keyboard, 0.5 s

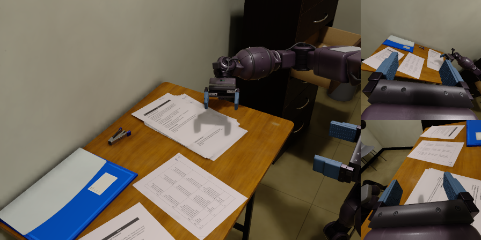R 128 784 1115, -14 29 -95, -99 5 16, 94. L 290 526 592, -84 7 54, 53 -15 84, 94. Camera 1674, -1 61 79, 100 2 0

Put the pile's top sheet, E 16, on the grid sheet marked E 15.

R> a59 f3 w8 i14 e5 l5
